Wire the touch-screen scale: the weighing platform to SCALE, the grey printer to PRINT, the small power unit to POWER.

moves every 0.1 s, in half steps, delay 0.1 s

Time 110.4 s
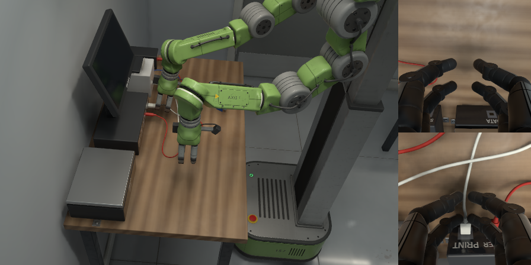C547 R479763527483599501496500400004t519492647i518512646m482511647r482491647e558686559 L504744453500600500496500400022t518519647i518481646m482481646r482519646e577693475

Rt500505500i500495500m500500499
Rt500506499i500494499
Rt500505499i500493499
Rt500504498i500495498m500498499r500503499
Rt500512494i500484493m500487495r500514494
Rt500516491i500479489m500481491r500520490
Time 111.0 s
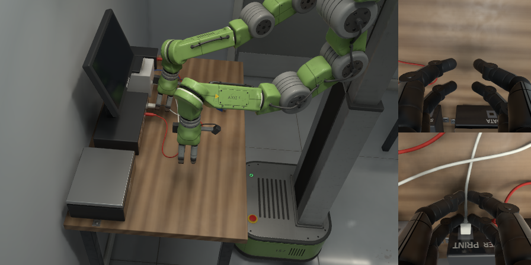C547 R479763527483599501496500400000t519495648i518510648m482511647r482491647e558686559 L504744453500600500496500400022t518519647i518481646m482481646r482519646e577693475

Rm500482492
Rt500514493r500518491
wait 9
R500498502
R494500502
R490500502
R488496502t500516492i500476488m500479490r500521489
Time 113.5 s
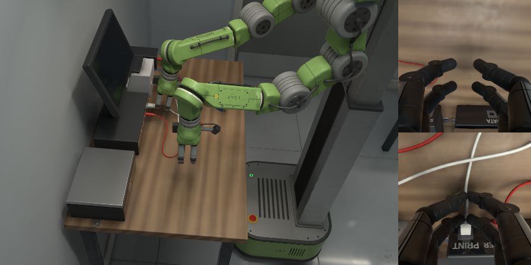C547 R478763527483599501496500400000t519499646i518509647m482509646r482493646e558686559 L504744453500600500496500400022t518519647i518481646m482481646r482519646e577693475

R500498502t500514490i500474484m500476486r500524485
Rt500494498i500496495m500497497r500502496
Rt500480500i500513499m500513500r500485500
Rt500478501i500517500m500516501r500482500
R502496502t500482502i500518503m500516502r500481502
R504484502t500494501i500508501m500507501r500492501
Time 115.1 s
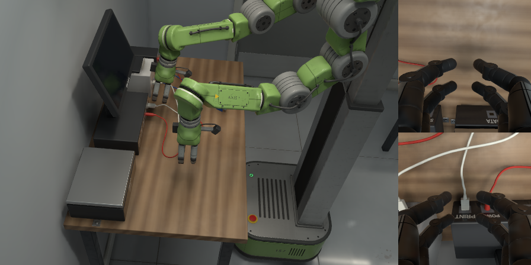C547 R477749527483599501496500400032t519476647i518524646m482524646r482476647e558683559 L504744453500600500496500400022t518519647i518481646m482481646r482519646e577693475

R518500503504482498500t500497500i500503500m500503500r500497500 Lt500503500i500497500m500497500r500503500
R536500505508460496500t500493500i500507500m500507500r500493500 Lt500509500i500491500m500491500r500509500
R552502506510440494500 Lt500510500i500490500m500490500r500510500
R564504506514424491500
R572506507514418491500
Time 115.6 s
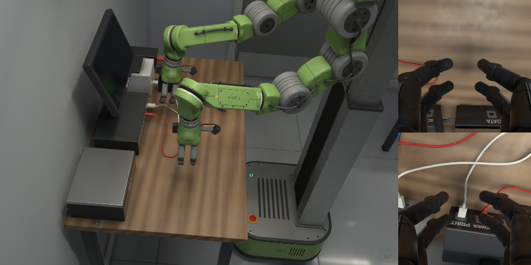C547 R483750528485599501523505403043t519470647i518529646m482529647r482471647e563685560 L504744453500600500496500400036t518526647i518474647m482475646r482525646e577693475

R572506507514416489500
R572506507512414488500
R570504507511414486500
R570506507511416486500
R570506507509416486500
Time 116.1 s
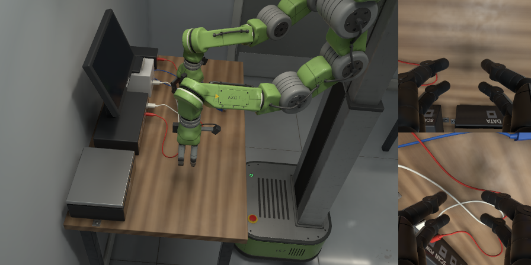C547 R503751529493600505587509451046t519469647i518531646m482531647r482469647e575691564 L504744453500600500496500400042t518529647i518471647m482471646r482529646e577693475

R572506507507414486500
R572506507507414484500
R572504507507416484500
R570504507503416484500
R570506507501416482500
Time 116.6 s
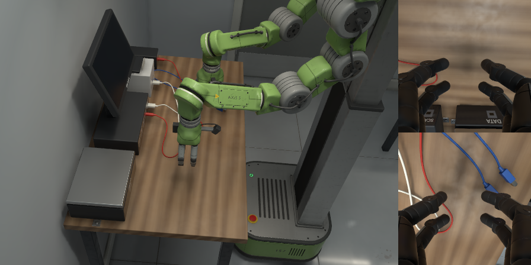C547 R522753531500600509595497530046t519469647i518531646m482531647r482469647e586694568 L504744453500600500496500400042t518529647i518471647m482471646r482529646e577693475

R568506506501420482500
R556504506501434486500
R540504503500452490500
R522502503500476494500
hold
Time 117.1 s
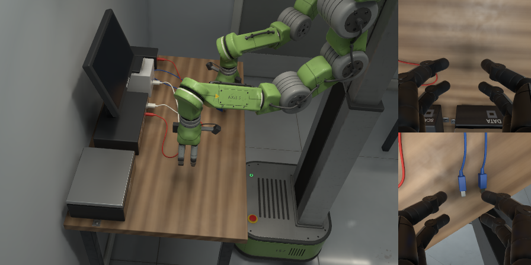C547 R538754532507599512554487583046t519469647i518531646m482531647r482469647e595696572 L504744453500600500496500400042t518529647i518471647m482471646r482529646e577693475

hold
hold
hold
R502508500t500503500i500498500m500497500r500503500
R502520500t500509500i500492500m500492500r500508500
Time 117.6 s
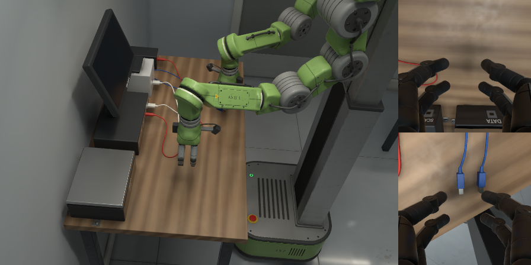C547 R539754532507599512552486584046t519469647i518531646m482531647r482469647e595696572 L504744453500600500496500400042t518529647i518471647m482471646r482529646e577693475

R500530502t500503499i500497499m500497499r500504499
R500538504t500511497i500484496m500484496r500516496
R500534502t500504500i500497500m500497500r500503500
R502528500i500498501m500497501r500502501
R502522502t500501500i500498500m500497500r500503500
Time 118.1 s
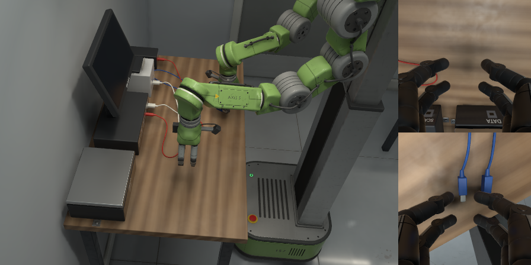C547 R538762532508599512552486584023t519480645i518519644m482519645r482481645e594699572 L504744453500600500496500400042t518529647i518471647m482471646r482529646e577693475

R502518502t500512496i500482494m500482494r500518494
R502512502t500501500i500499500m500499500r500501500
R504506500t500506498i500493498m500493498r500507498
R504502500t500494503i500509504m500509504r500491504
R502502502t500496502
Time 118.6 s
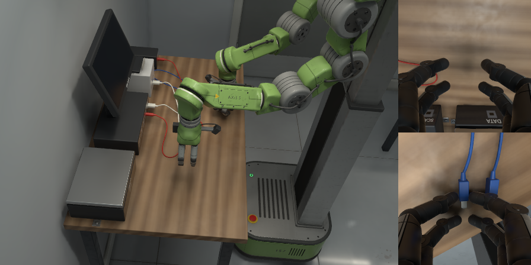C547 R539767532507599512552486584013t519484645i518514644m482513644r482487644e594700572 L504744453500600500496500400042t518529647i518471647m482471646r482529646e577693475

Rt500495502
Ri500502501
Rt500503500i500497500m500497500r500503500
Rt500506500i500494500m500495500r500506500
R502502500m500495500
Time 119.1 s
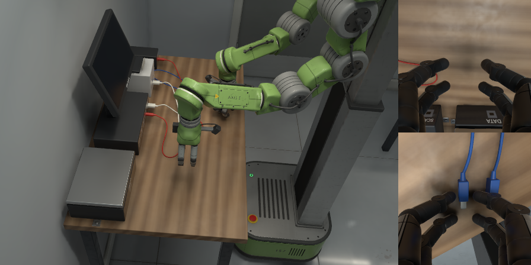C547 R539767532507599512552486584020t519482647i518518647m482518647r482482647e595700572 L504744453500600500496500400042t518529647i518471647m482471646r482529646e577693475

Rt500505500i500494500m500495500r500506500
Rt500505500i500494500m500495500r500506500
Rt500503500i500497500m500494500r500506500
Rt500500499i500499500m500494500r500506500
Ri500499499m500494500r500505500
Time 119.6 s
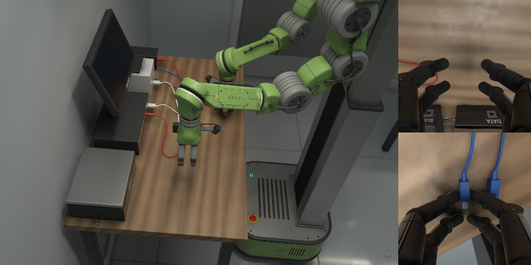C547 R539768532507599512552486584010t519487647i518514648m482510647r482491647e594700572 L504744453500600500496500400042t518529647i518471647m482471646r482529646e577693475

Rt500504499i500494498m500497499r500503499
Rt500510497i500486495m500491495r500510495
R502498502t500515494i500480491m500484490r500517490
R502494502t500516493i500478490m500482490r500518490
R502488502r500518490
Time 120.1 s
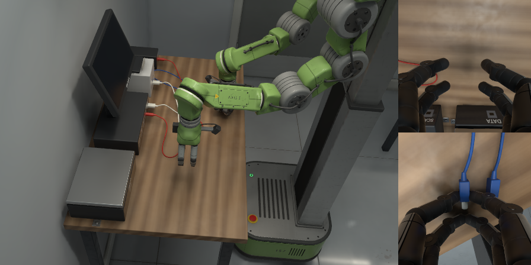C547 R539767532507599512552486584008t519488647i518512647m482506645r482495646e595700572 L504744453500600500496500400042t518529647i518471647m482471646r482529646e577693475

R502480502
R500472500
R500460500
R502452500
R502456502
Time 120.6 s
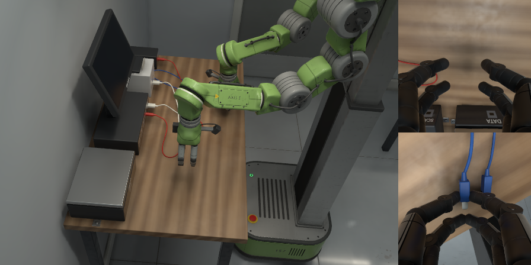C547 R539760532507599512552486584007t519489647i518512647m482506645r482495646e595698572 L504744453500600500496500400042t518529647i518471647m482471646r482529646e577693475

R502466502
R502482502
R500494500
hold
hold
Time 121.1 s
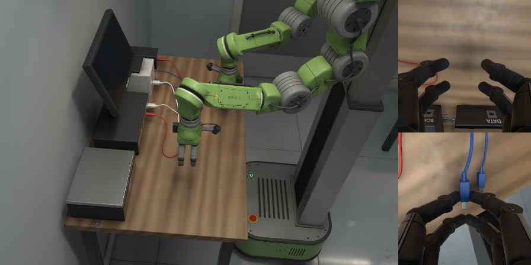C547 R538754532507599512552486584007t519489647i518512647m482506645r482495646e595696572 L504744453500600500496500400042t518529647i518471647m482471646r482529646e577693475

hold
hold
hold
R502500500
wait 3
R498496510506512508500
R491494520511524518500
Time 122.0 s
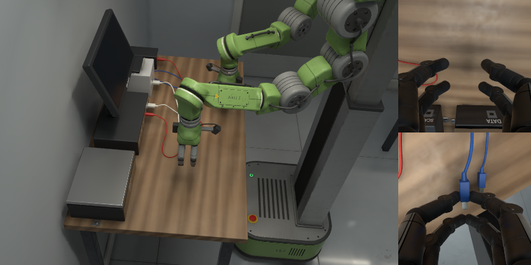C547 R538754532507599512552486584007t519489647i518512647m482506645r482495646e594696572 L504744453500600500496500400042t518529647i518471647m482471646r482529646e577693475

R485492531519534529500
R483490539523542539500 L502496504
R478490541522546545500 L503480520
R478490543520546549500 L509460540500498500500
R478490543516546551500 L512446568500492502500
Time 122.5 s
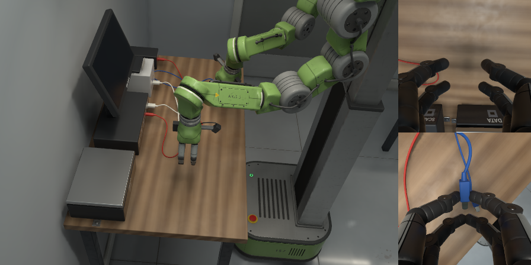C547 R533752541486594530580493559007t519489647i518512647m482506645r482495646e598697575 L504742454500600500496500400042t518529647i518471647m482471646r482529646e577693475

R478490543512544554500 L515440591498488504500
R478490543510540556500 L518452609498486504500
R478492543508538556500 L518470619498482504500
R476492543506536560500 L518482621498478504500
R476492543504532562500 L518486621498478504500
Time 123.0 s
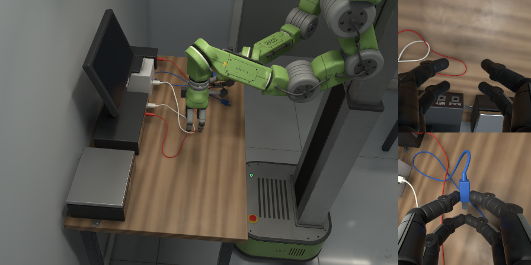C547 R526749553459575552591533524007t519489647i518512647m482506645r482495646e603699578 L508730479496600497508497400042t518529647i518471647m482471646r482529646e585687481

R476492541502528562500 L520486621500478504500
R476492543500526564500 L520488623500478506500
R476492543496522566500e504510506 L520488623500478506500e489490524
R476494543496520566500e506516508 L520486623500478506500
R476494545494516568500 L520486623500480506500
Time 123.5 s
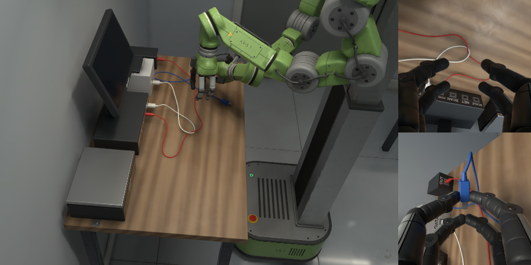C547 R518746565439543566559580502007t519489647i518512647m482506645r482495646e605702581 L513726512492599492529495404042t518529647i518471647m482471646r482529646e586683487

R478492543494510566500 L520486623500480506500
R483494533494506554500 L518484623500478506500
R487498524497504538500 L520486623500478508500
R495498514499502520500 L520484621502478508500
L520486621502478508500
